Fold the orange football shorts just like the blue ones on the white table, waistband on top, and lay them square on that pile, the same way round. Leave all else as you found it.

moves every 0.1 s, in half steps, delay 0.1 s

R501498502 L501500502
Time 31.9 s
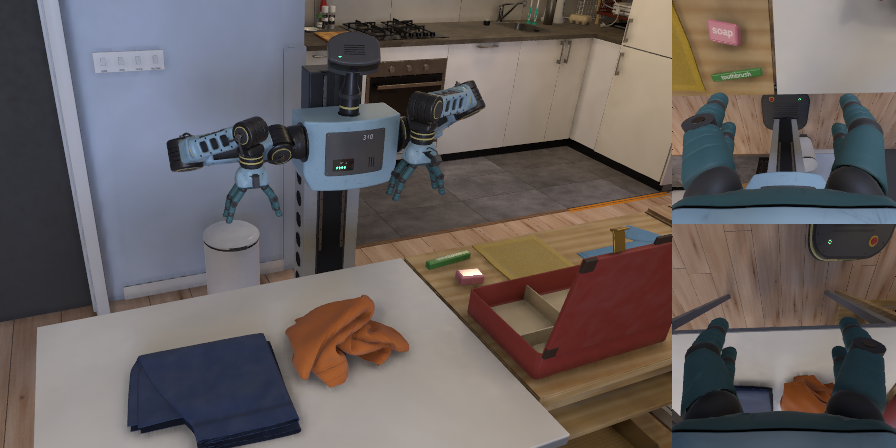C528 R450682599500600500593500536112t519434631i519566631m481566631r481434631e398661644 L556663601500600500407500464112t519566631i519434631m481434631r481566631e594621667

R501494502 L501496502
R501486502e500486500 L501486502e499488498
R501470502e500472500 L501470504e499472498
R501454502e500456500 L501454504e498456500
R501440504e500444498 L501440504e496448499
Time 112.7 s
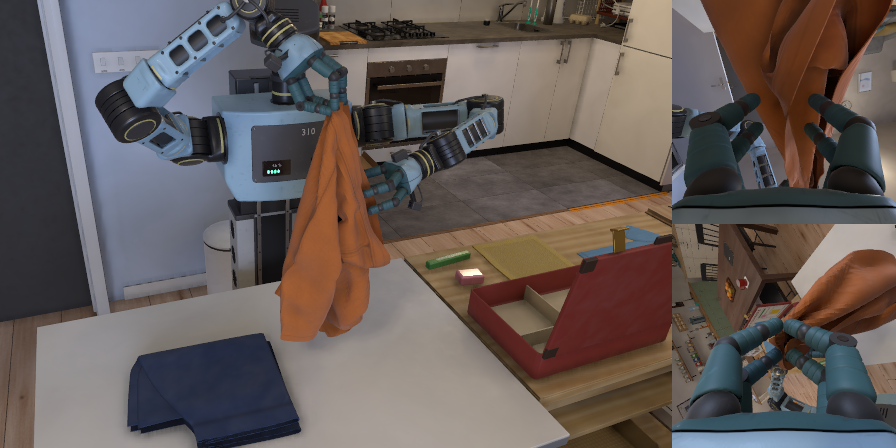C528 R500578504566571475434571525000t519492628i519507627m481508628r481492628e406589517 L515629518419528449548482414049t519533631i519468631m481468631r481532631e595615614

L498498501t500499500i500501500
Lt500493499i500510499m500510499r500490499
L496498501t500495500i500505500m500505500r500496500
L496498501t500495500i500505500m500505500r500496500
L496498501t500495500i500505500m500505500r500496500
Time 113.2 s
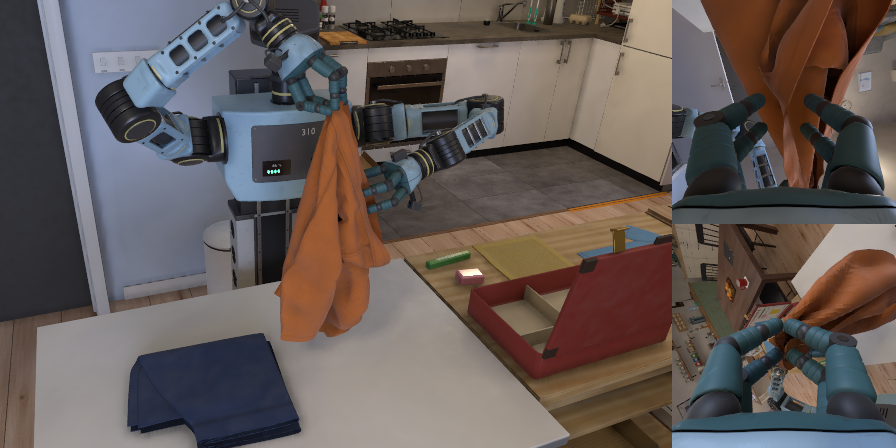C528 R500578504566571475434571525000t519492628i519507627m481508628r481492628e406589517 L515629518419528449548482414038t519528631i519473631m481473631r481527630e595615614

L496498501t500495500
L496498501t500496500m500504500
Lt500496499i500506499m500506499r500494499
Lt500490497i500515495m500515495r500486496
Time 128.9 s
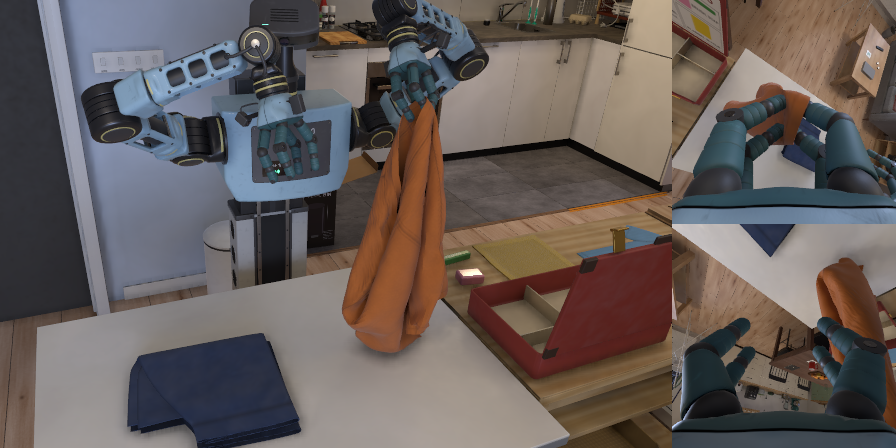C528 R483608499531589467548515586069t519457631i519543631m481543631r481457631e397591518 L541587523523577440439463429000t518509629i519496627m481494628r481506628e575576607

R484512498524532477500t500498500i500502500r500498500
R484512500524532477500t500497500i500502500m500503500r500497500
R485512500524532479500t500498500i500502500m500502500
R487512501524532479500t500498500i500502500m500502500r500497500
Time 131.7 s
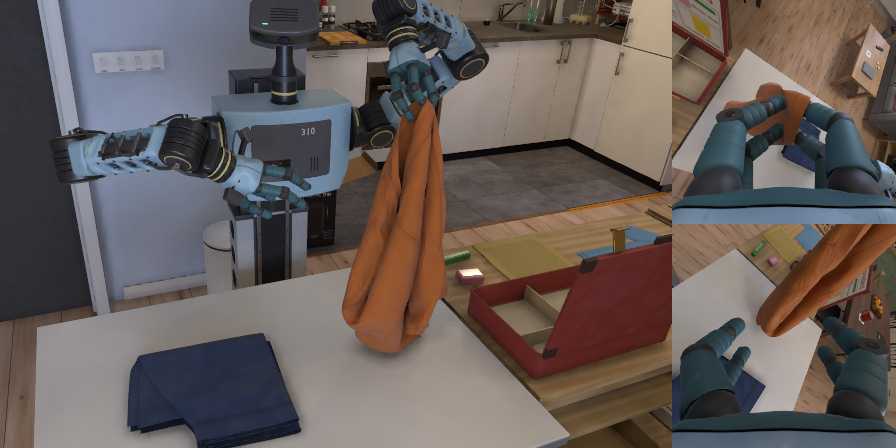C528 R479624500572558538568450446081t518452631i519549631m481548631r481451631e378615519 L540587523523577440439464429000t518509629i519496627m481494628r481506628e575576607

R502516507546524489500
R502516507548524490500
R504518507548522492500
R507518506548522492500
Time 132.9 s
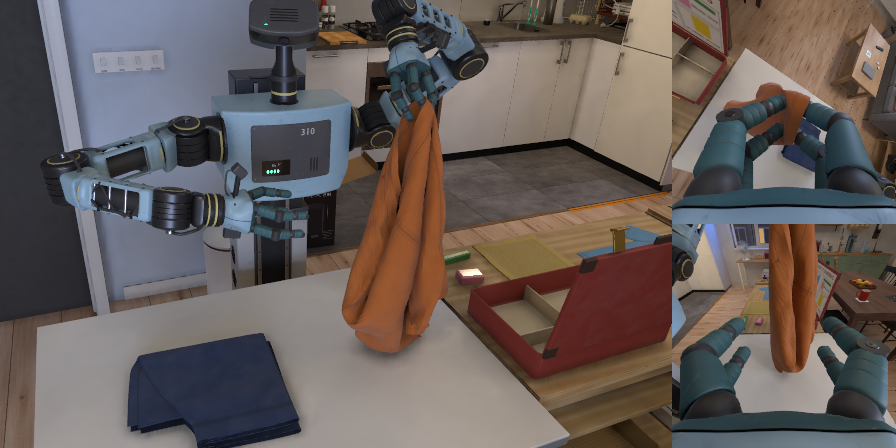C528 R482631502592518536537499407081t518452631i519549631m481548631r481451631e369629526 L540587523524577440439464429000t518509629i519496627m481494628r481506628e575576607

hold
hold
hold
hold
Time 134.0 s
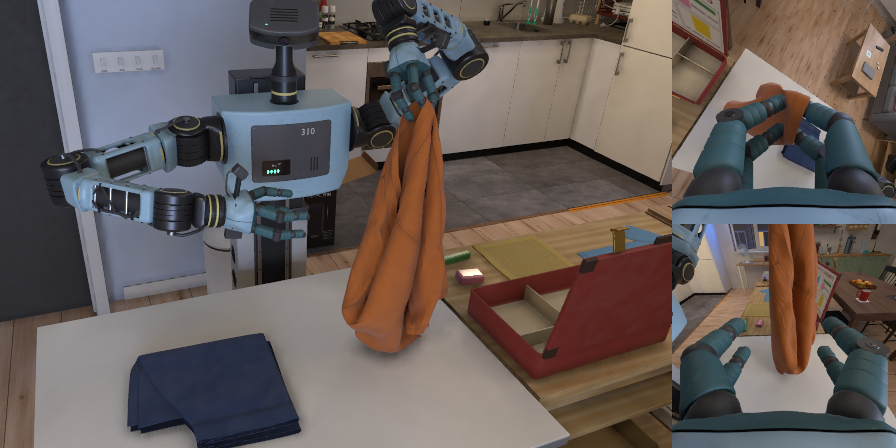C528 R482631502592517536537500407081t518452631i519549631m481548631r481451631e369629526 L540587523524577440439464429000t518509629i519496627m481494628r481506628e575576607

R532506512500496502500t500501500i500500499r500499500e521518481
R544510515t500505500i500494500m500494500r500506500e531528475
R547510516500494502500t500502500i500498500m500498500r500502500e536530472
R549510519t500506500i500491500m500492500r500509500e538528473
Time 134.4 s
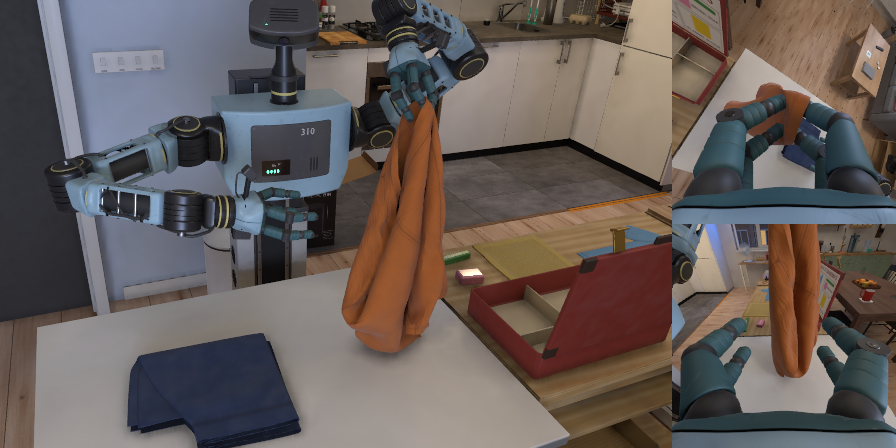C528 R487632504591518538538500408076t518454631i519546631m481546631r481453631e371631523 L540587523524577440439464429000t518509629i519496627m481494628r481506628e575576607

R549510519500494502500t500501500i500499500m500500499r500500499e540532473
R548510521498494501500t500499500e541534476
R547510518498494501500t500499500m500502500r500499500e543532476
R547510518498494500500i500501500
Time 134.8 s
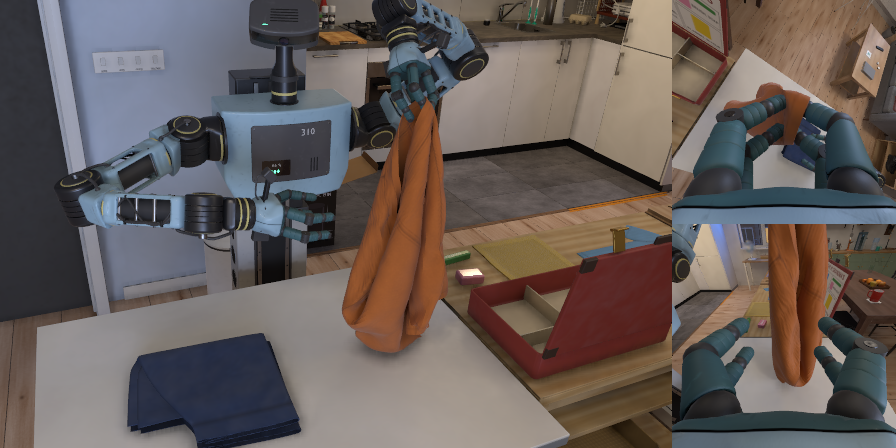C528 R495634506589519541542500409072t518456631i519544631m481544631r481455631e378636519 L540587523524577440439464429000t518509629i519496627m481494628r481506628e575576607

R547508518500494500500t500501500i500498500m500498500r500502500
R546508520500494502500i500499500m500499500r500501500
R546508520500494502500t500501500r500501500
R546508520t500505500i500494500m500494500r500507500
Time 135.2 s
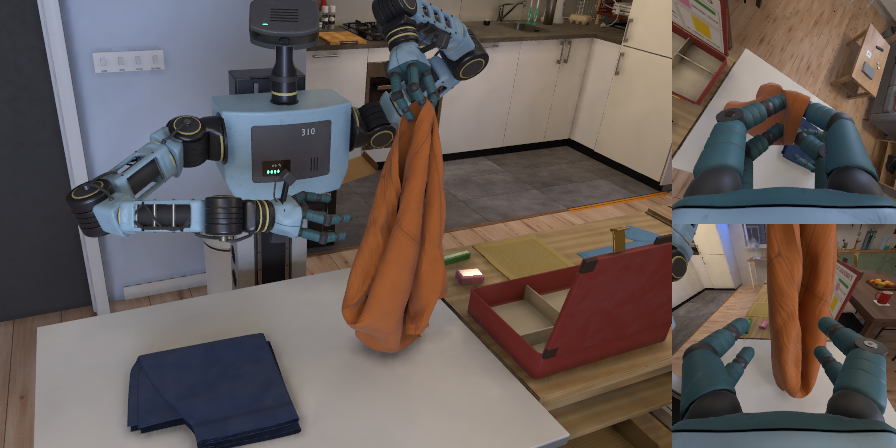C528 R502636509588519544545500411071t518456631i519543631m481544631r481456631e384639516 L541587523524577440439464429000t518509629i519496627m481494628r481506628e575576607

R546508520500494502500t500501500i500499500m500499500r500501500
R544508520t500505500i500492500m500492500r500508500
R544508520498494501500t500499500i500501500m500501500r500499500
R544508522m500501500
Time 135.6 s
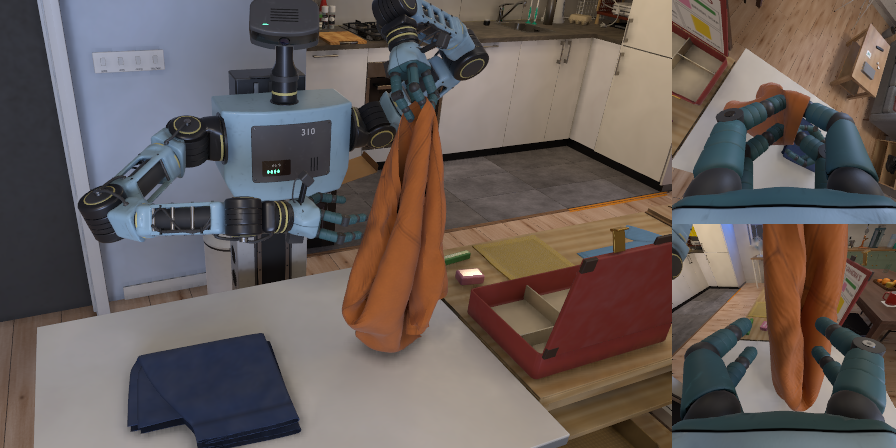C528 R510637512586520547548501412063t519460631i519539631m481540631r481461631e391640513 L541587523524577440439464429000t518509629i519496627m481494628r481506628e575576607

R544506522
R544506522
R542506523
R541506525e534498490
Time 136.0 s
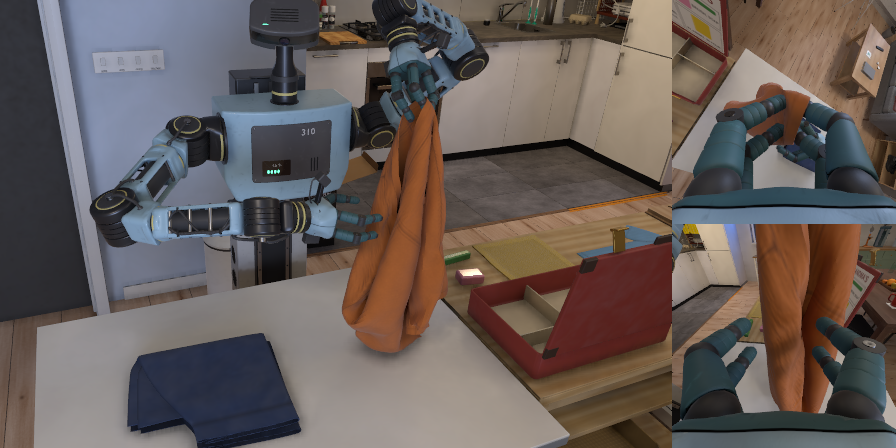C528 R516638515585521548549500413067t519458631i519541631m481541631r481459631e397641511 L541587523524577440439464429000t518509629i519496627m481494628r481506628e575576607

R541506525e531498491
R541506525e531496491
R541506527
R539504526
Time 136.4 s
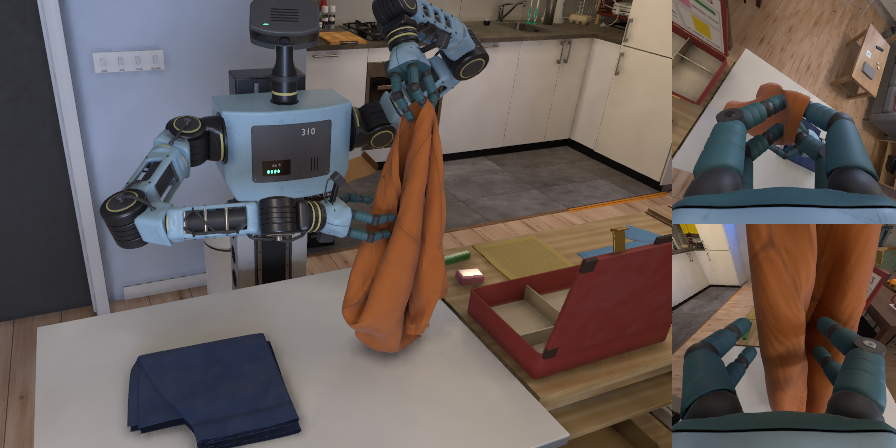C528 R524640519585521548549500413067t518458631i519541631m481541631r481459631e403641509 L541587523524577440439464429000t518509629i519496627m481494628r481506628e575576607

R537504526
R526502519
hold
hold
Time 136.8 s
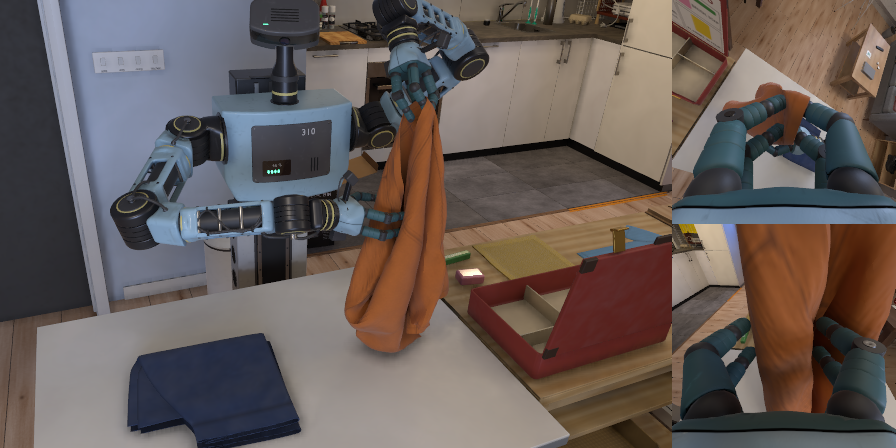C528 R530640522585521548549500413067t519458631i519541631m481541631r481459631e408641508 L541587523524577440439464429000t518509629i519496627m481494628r481506628e575576607

hold
hold
hold
hold
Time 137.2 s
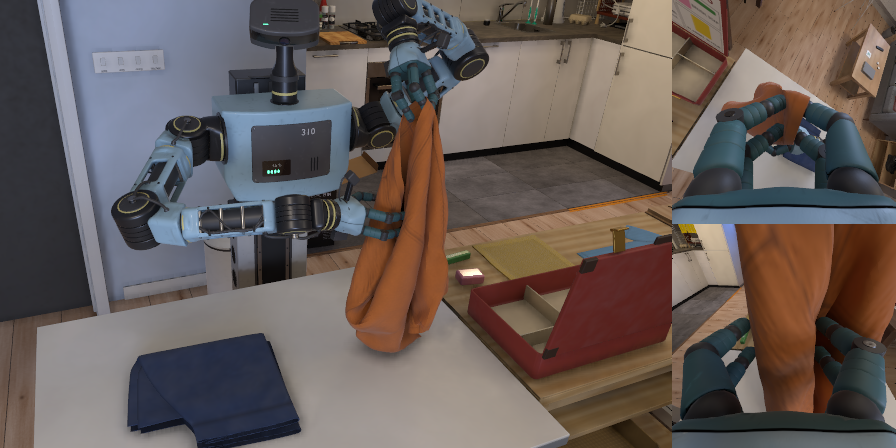C528 R530640523585521548549500413067t519458631i519541631m481541631r481459631e408641508 L541587523523577440439464429000t518509629i519496627m481494628r481506628e575576607

hold
R496498501
hold
hold
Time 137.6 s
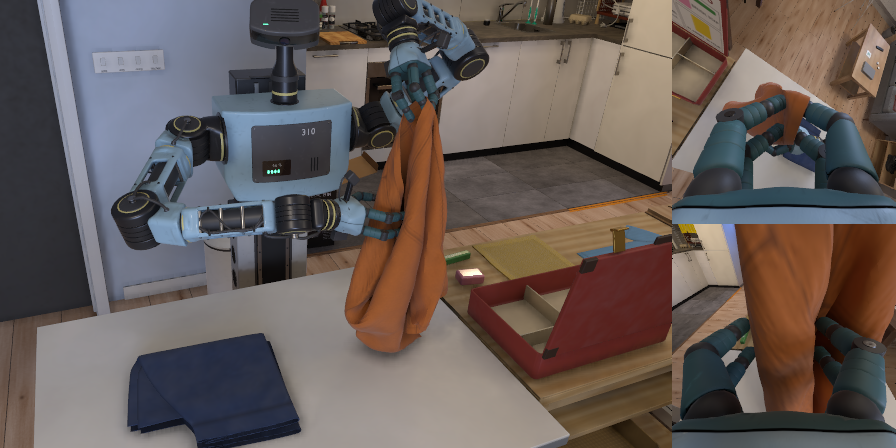C528 R530640523585521548549500413067t519458631i519541631m481541631r481459631e408641508 L541587523523577440439463429000t518509629i519496627m481494628r481506628e575576607

hold
R499500504
hold
hold
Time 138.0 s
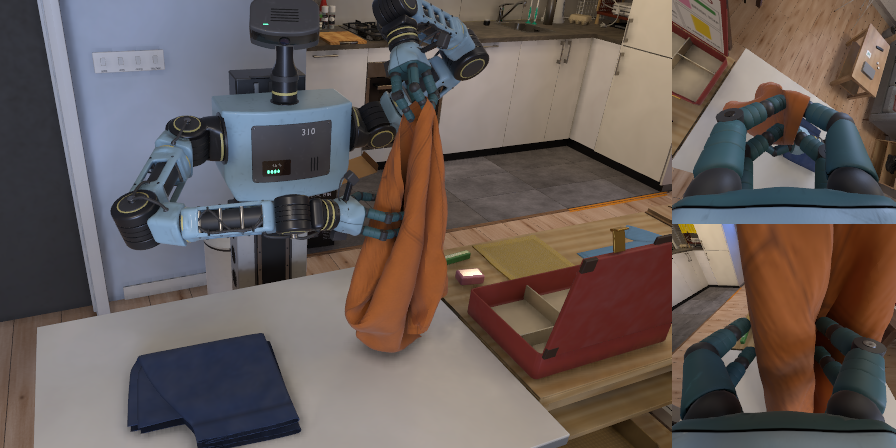C528 R530640522585521548549500413067t519458631i519541631m481541631r481459631e408641508 L541587523523577440439463429000t518509629i519496627m481494628r481506628e575576607

hold
hold
hold
hold
hold
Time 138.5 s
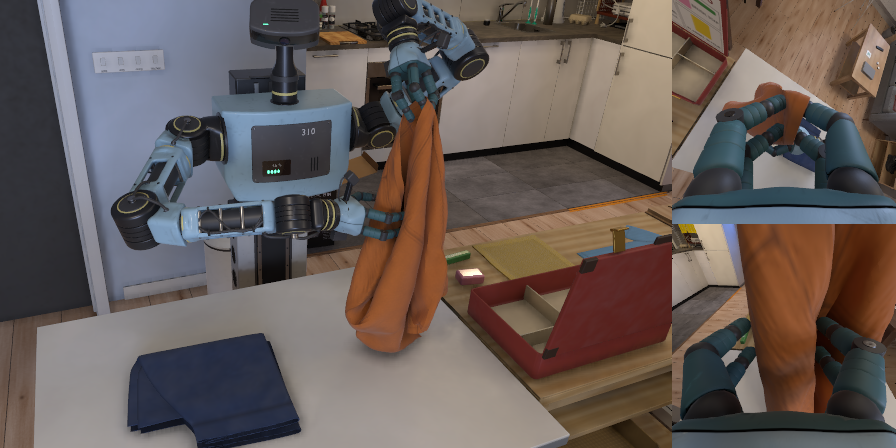C528 R530641523585521548549500413067t518458631i519541631m481541631r481459631e408641508 L541587523523577440439463429000t518509629i519496627m481494628r481506628e575576607

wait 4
R498498500t500501500i500499500m500499500r500501500
R499498498t500507500i500490500m500490500r500510500
R500498498t500505500i500495500m500495500r500505500
R501500496t500505500i500495500m500495500r500505500
Rt500504500i500495500m500495500r500505500
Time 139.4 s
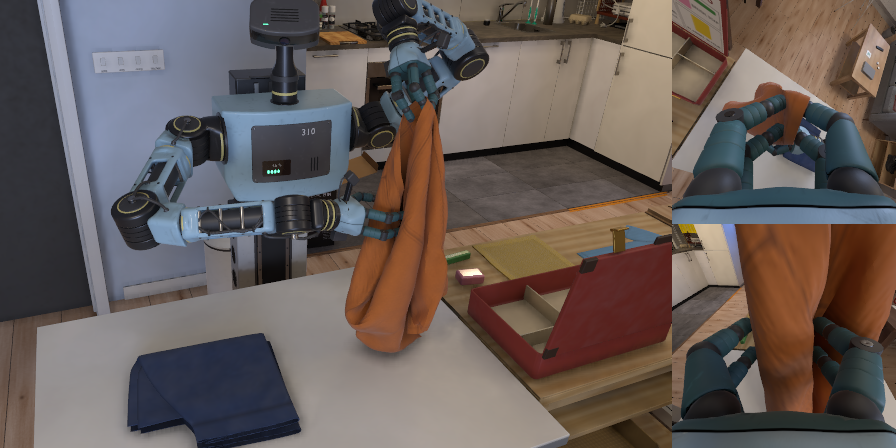C528 R530640522585521548549500413057t519463631i519536631m481536631r481464631e408641508 L541587523523577440439463429000t518509629i519496627m481494628r481506628e575576607

R501498496t500516497i500476495m500476495r500524495
R500498498t500527492i500460485m500460485r500540485
R500498498t500533488i500454477m500454477r500545477
R499498498t500523491i500469484m500469484r500531484
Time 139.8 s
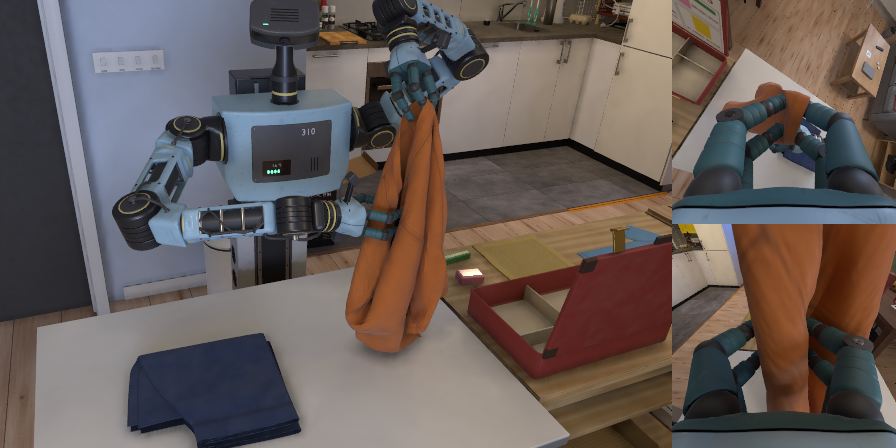C528 R530640521585521548549500413024t519477629i519517628m481518628r481483628e409641508 L541587523523577440439463429000t518509629i519496627m481494628r481506628e575576607

R499498498t500487507i500524510m500518508r500481508
R499500498t500484507i500529510m500522508r500477508
Rt500485507i500530510m500522508r500477508
R500500498t500496502i500511504m500509503r500491503
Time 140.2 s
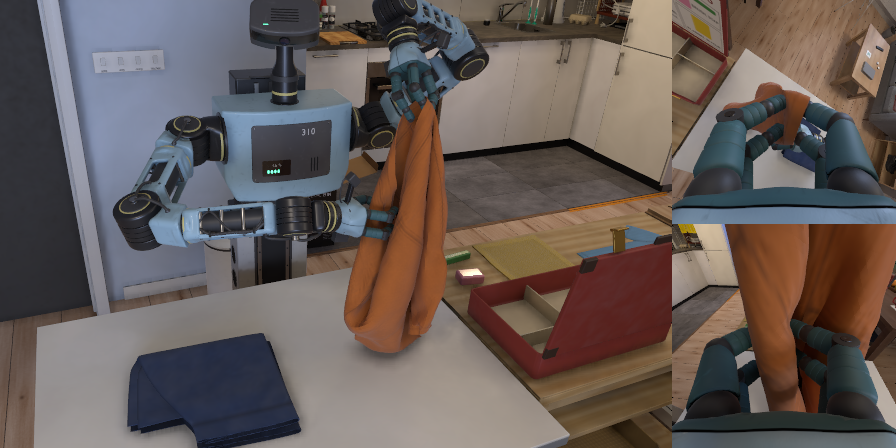C528 R530640521585521548549500413019t519480630i519515629m481516629r481483629e409641508 L541587523523577440439463429000t518509629i519496627m481494628r481506628e575576607

Rt500502499i500498499m500497499r500503499
Rt500512496i500480494m500481494r500520494
R500498500t500521492i500466486m500467486r500534486
Rt500528487i500459476m500459476r500541476
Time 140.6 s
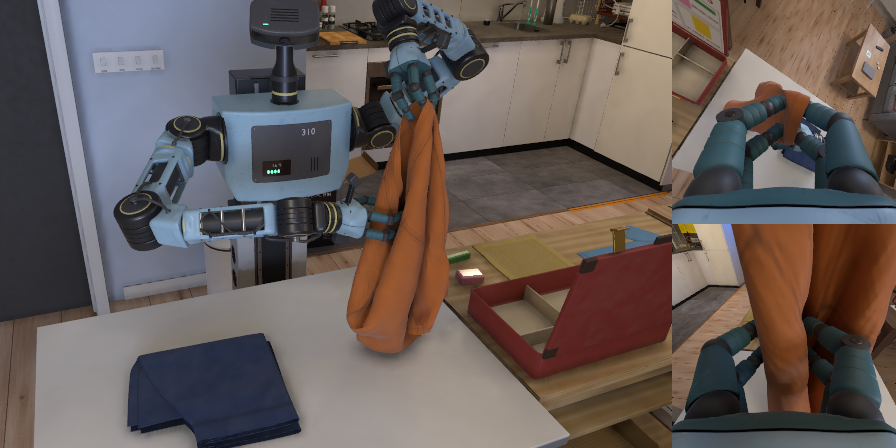C528 R531641520585521548549500413030t519478631i519523631m481522631r481478631e409641508 L541587523523577440439463429000t518509629i519496627m481494628r481506628e575576607

Rt500520491i500471484m500472484r500529484
Rt500510496i500485493m500482491r500518491
Rt500508498i500488496m500485494r500515494
R498498501t500508498i500490496m500486494r500514494
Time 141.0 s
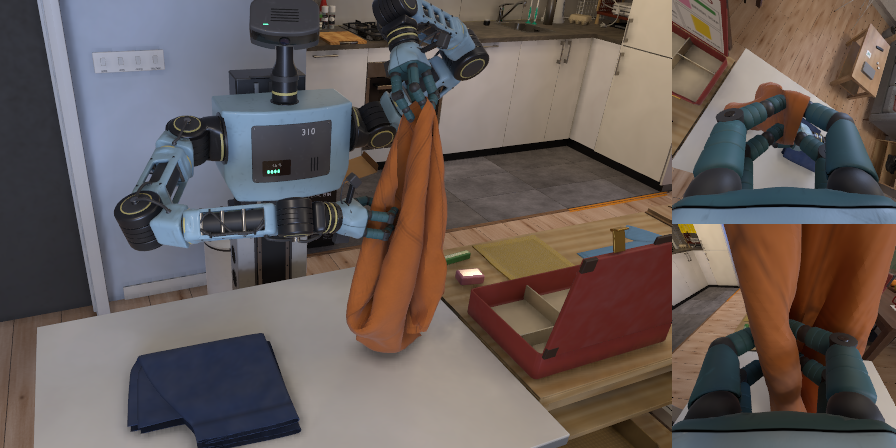C528 R531640520585521548549500413000t519489627i519506625m481508627r481492627e410641508 L541587523523577440439463429000t518509629i519496627m481494628r481506628e575576607

Rt500515493i500480488m500476486r500524486
R498498500t500517492i500478486m500474484r500526484
Rt500521488i500472480m500469478r500531478
Rt500522488i500471479m500468477r500533477
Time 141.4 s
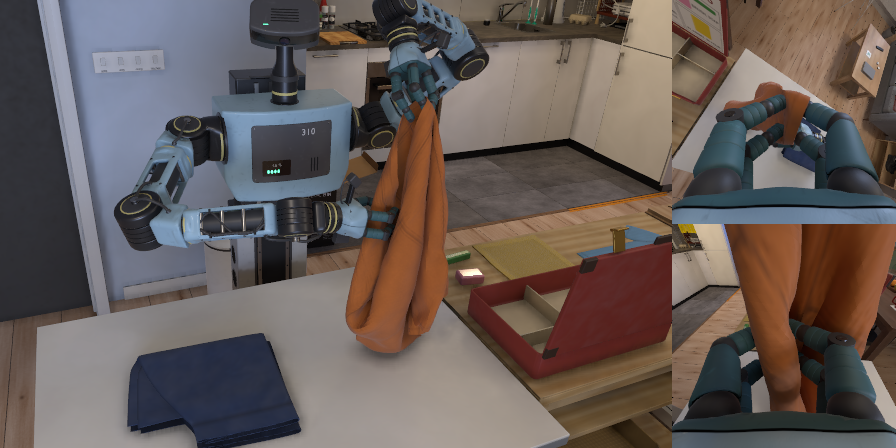C528 R531640520585521548549500413000t518490628i519506626m481508628r481492628e409641508 L541587523523577440439463429000t518509629i519496627m481494628r481506628e575576607

Rt500522487m500467476r500533476
hold
hold
R500500502
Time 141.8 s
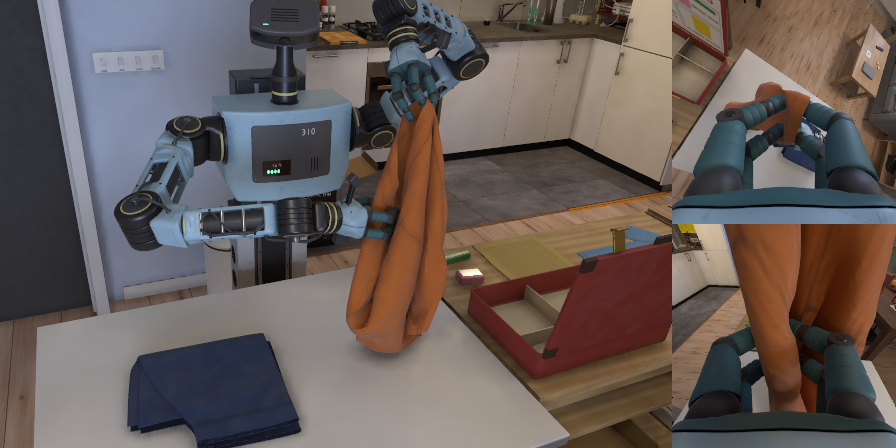C528 R531640519585521548549500413000t518490628i519505626m481508628r481492628e410641508 L541587523523577440439463429000t518509629i519496627m481494628r481506628e575576607

hold
hold
hold
hold
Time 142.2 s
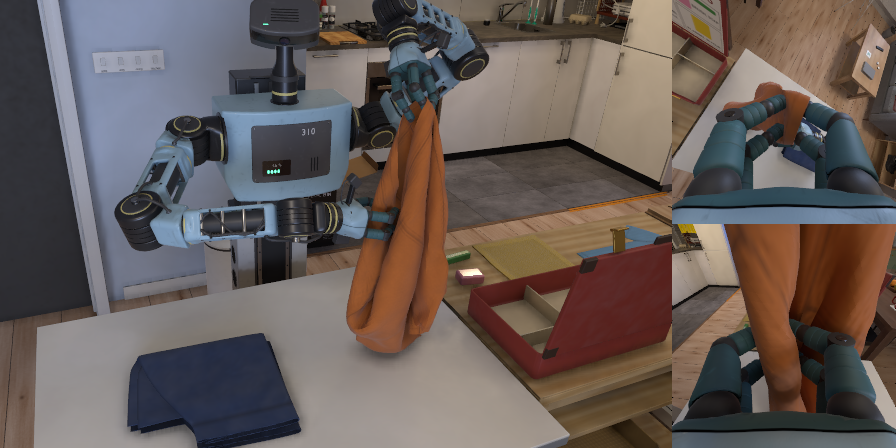C528 R531641519585521548549500413000t518490628i519505626m481508628r481492628e410641508 L541587523523577440439463429000t518509629i519496627m481494628r481506628e575576607

hold
hold
hold
hold
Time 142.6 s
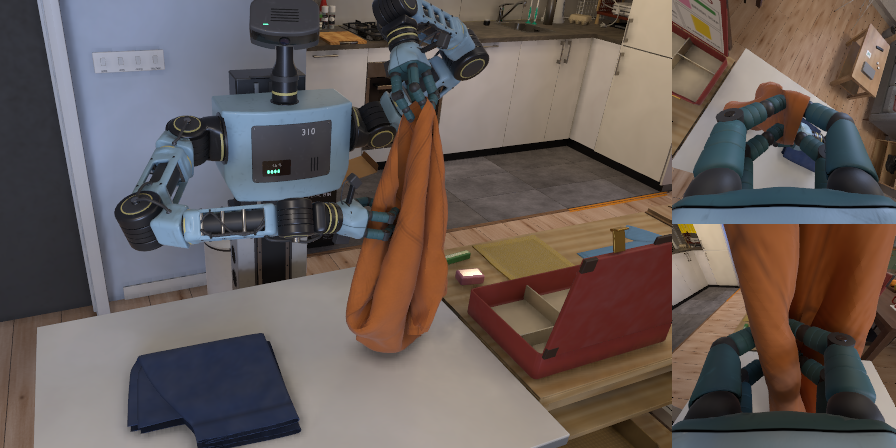C528 R531641519585521548549500413000t518490628i519505626m481508628r481492628e410641508 L541587523523577440439463429000t518509629i519496627m481494628r481506628e575576607

hold
hold
hold
hold
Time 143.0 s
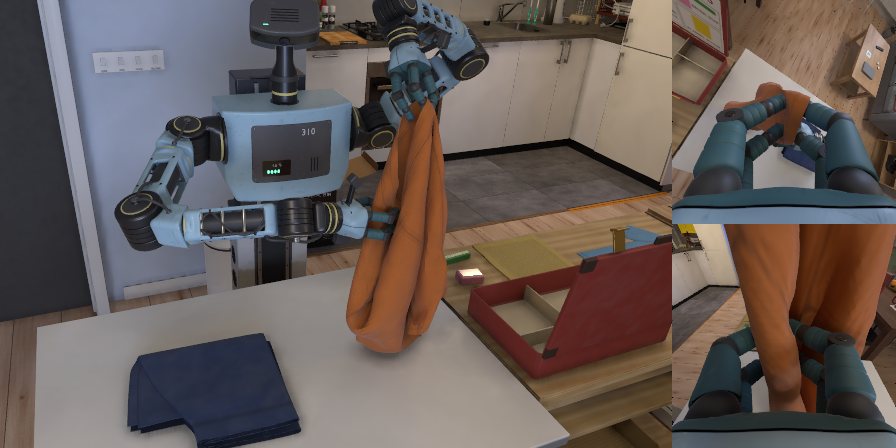C528 R531641519585521548549500413000t518490628i519505626m481508628r481492628e410641508 L541587523523577440439463429000t518509629i519496627m481494628r481506628e575576607

hold
hold
hold
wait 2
R482496499499504504500 L497498505499496504500
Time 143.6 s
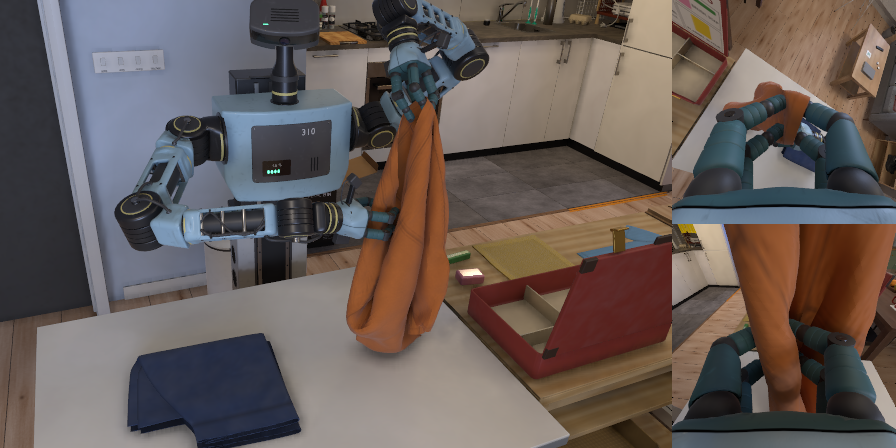C528 R531641519585521548549500413000t518490628i519505626m481508628r481492628e410641508 L541587523523577440439463429000t518509629i519496627m481494628r481506628e575576607

R464494495496508507500 L494500507497492505500
R453490492494510509500 L492500508496488509500
R447488490491510510500 L490500508496486509500
R447486490491512512500e449460505 L492500508496486509500
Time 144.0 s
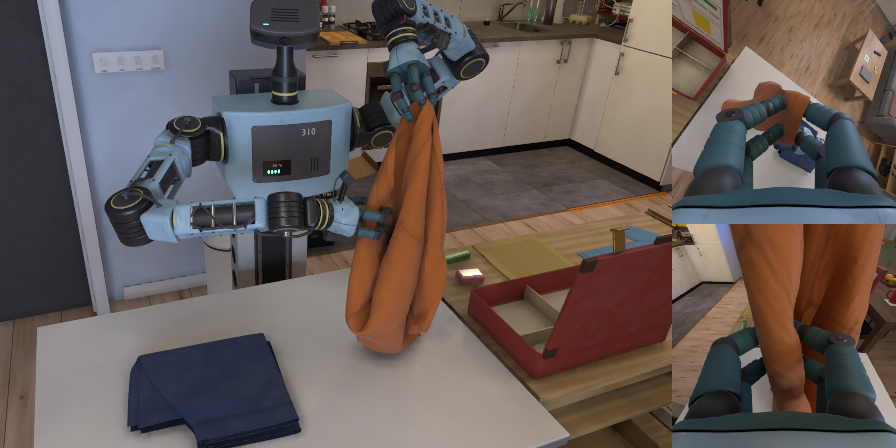C528 R526640518586525544545500411000t518490628i519505626m481508628r481492628e405639508 L540587523524576440444460427000t519509629i519496627m481494628r481506628e575576607

R449484491493512513500e449458507 L492502508496486509500
R451482491493512513500e454460509 L494502509495488511500
R453480492493512513500e454460511 L493502511497488512500
R453476492493512513500 L494502509497486512500
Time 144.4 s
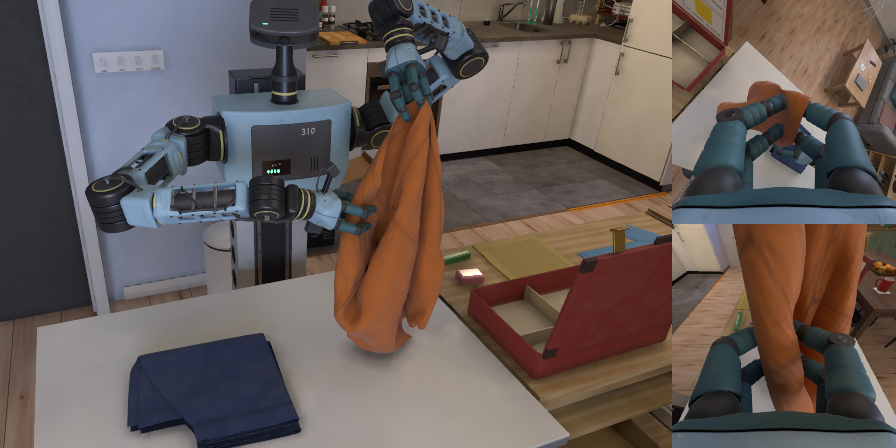C528 R518638516587533537539498408000t518490628i519505626m481508628r481492628e397633509 L539588524524576440452456425000t519509629i519496627m481494628r481506628e575576607

R454476492493512511500 L492502508498486510500
R456474493493510511500i500470479 L492502508496486509500
R456474495491510512500 L492502508495486511500
R458472495491512512500 L493502511495486511500
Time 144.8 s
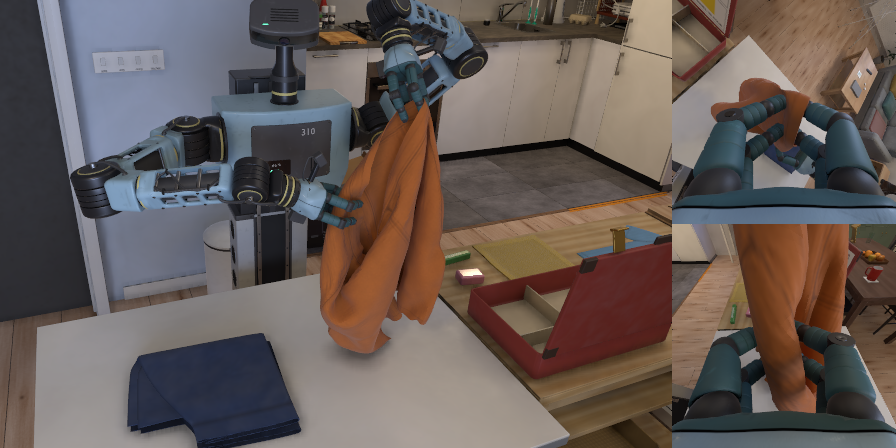C528 R511634514587539529533497406000t518490628i519505627m481508628r481492628e389627511 L538588525524577440460452422000t519509629i519496627m481495628r481506628e575576608

R460472496491512512500t500523487 L493502511495486511500
R462470496493512513500 L493502511496488509500
R464470497493510513500 L494502509496488509500
R466468497489508512500i500470478 L494502509495486511500e504506491
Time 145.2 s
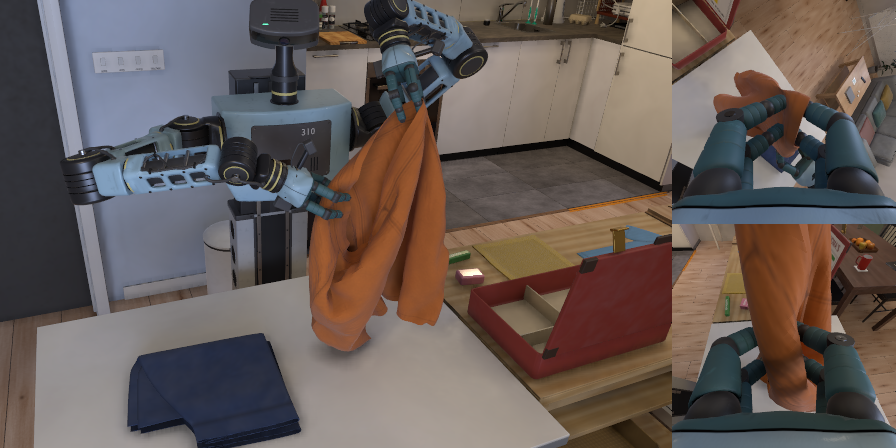C528 R504630513586547521527494404000t518490628i519505627m481508628r481492628e384622514 L537589526524576440469448421000t519509629i519496627m481495628r481506628e575576608

R466468497484504512500 L494502509497486512500e505508487
R468464498480502513500 L492502508497486512500
R467462500480500513500 L492502508498486510500
R467458500478500513500 L492502508496486509500
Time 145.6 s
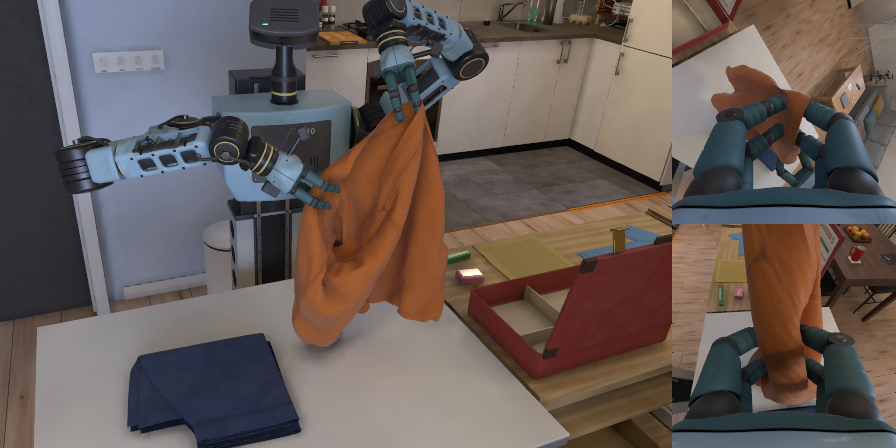C528 R499625512583554515525488404000t518490628i519505627m481508628r481492628e381618516 L536589527523577440479444420000t519509629i519496627m481495628r481506628e575576607

R467456500478500513500 L493502511496488509500
R469452500478500513500 L493502511495488511500
R471450501480500513500e502464507 L494502509495488511500
R473446501480500515500 L494502509495486511500
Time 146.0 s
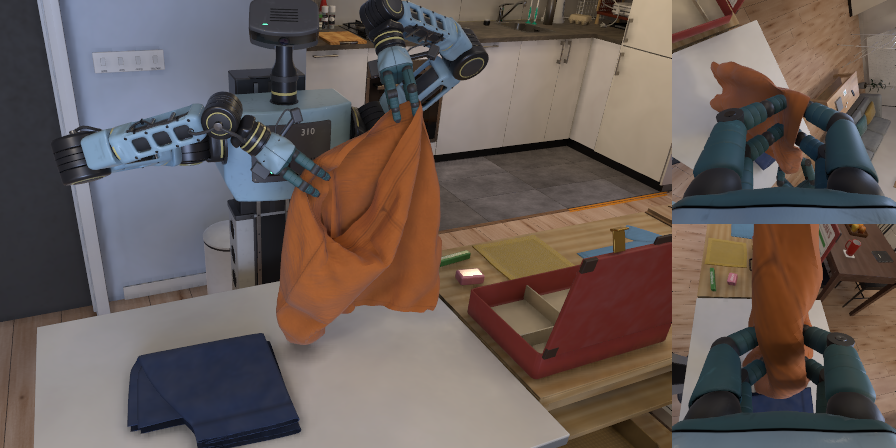C528 R494619511579561508526478406000t518490628i519505627m481508628r481492628e380614517 L535590528523577440488441420000t519509629i519496627m481495628r481506628e575576608

R473444501480500515500 L494502509495486511500
R473442501478498513500 L494502509496486509500
R474440504478498513500 L494502509496486509500
R474438504478500513500 L494504509496486509500
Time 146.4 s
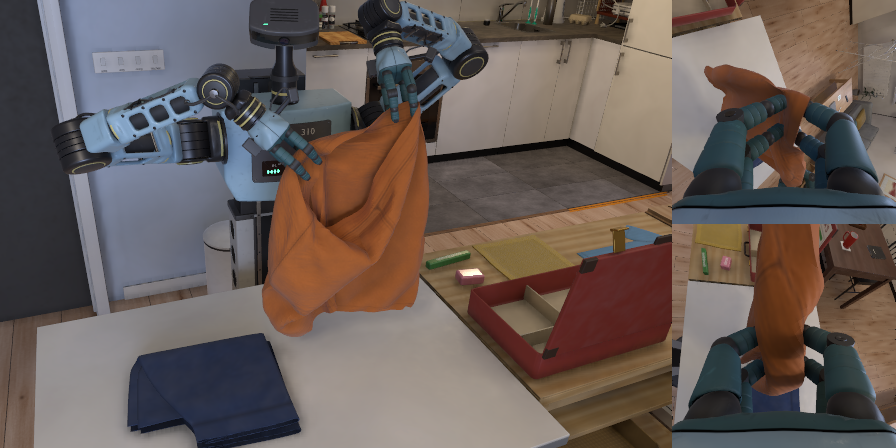C528 R489610511574568501529469409000t519490628i519505627m481508628r481492628e381608518 L534591529524577440497439421000t519509629i519496627m481495628r481506628e575576608

R476436504480500513500 L494504509497486512500
R478434505480500513500 L494502509497486512500
R480436505480500513500 L494502509497488512500
R484454504485500511500 L496500507496492507500
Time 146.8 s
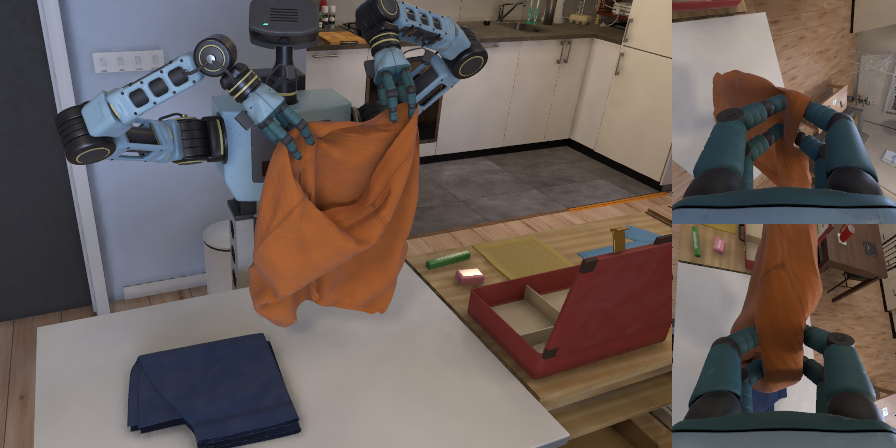C528 R485600511569572493532462413000t519490628i519505627m481508628r481492628e383603519 L533591530524577440507438422000t519508628i519496627m481495628r481506628e575576608

hold
R497488503
L499500504500498500500
hold
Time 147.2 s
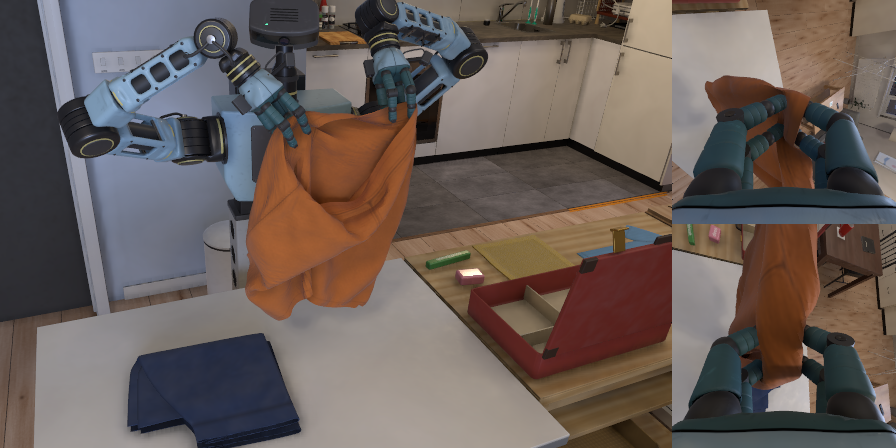C528 R484596511566574489533458415000t519490628i519505627m481508628r481492628e385599519 L532591530523577440511437423000t519508628i519496627m481495628r481506628e575576609

hold
hold
hold
hold
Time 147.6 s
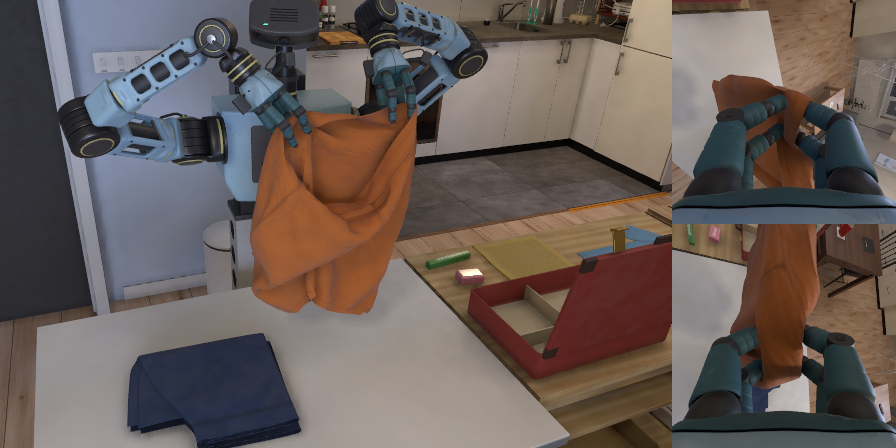C528 R484596511566574489533458415000t519490628i519505627m481508628r481492628e385599519 L532592530524577440511437423000t519508628i519497627m481495628r481506628e575576609

hold
hold
hold
hold
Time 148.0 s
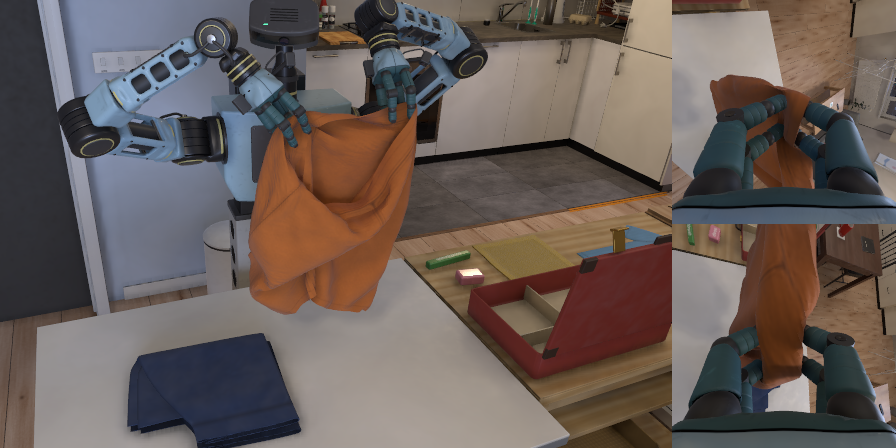C528 R484596511566574489533458415000t519490628i519505627m481508628r481492628e385599519 L532592530524577440511437423000t519508628i519497627m481495628r481506628e575576609

hold
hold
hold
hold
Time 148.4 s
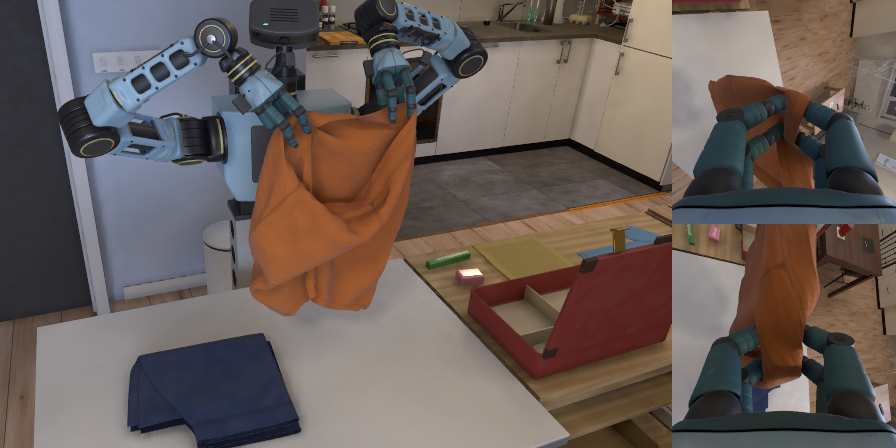C528 R484596511566574489533458415000t519490628i519505627m481508628r481492628e385599519 L532592530524577440511437423000t519508628i519497627m481495628r481506628e575576609

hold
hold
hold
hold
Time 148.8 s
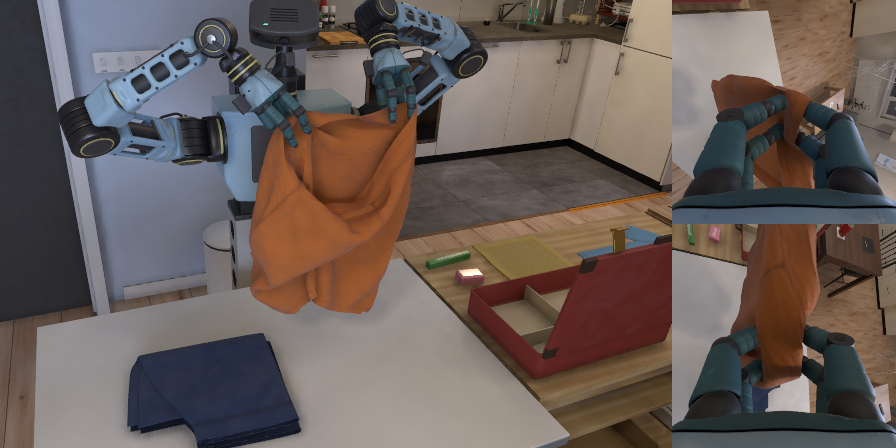C528 R484596511566574489533458415000t519490628i519505627m481508628r481492628e385599519 L532592530524577440511437423000t519508628i519497627m481495628r481506628e575576609

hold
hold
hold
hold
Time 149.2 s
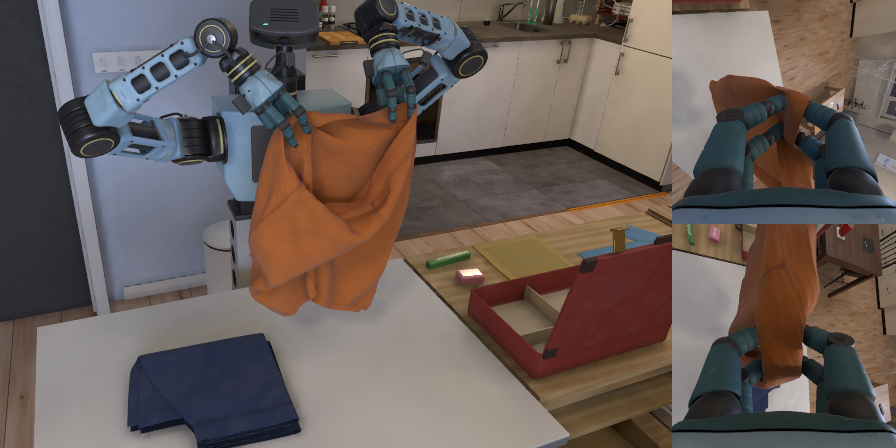C528 R484596511566574489533458415000t519490628i519505627m481508628r481492628e385599519 L532592530524577440511437423000t519508628i519497627m481495628r481506628e575576609

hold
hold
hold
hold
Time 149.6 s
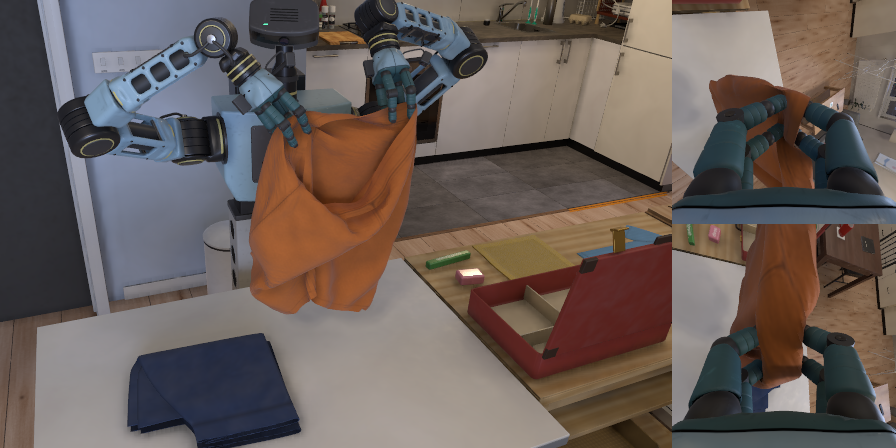C528 R484596511566574489533458415000t519490628i519505627m481508628r481492628e385599519 L532592530524577440511437423000t519508628i519497627m481495628r481506628e575576609

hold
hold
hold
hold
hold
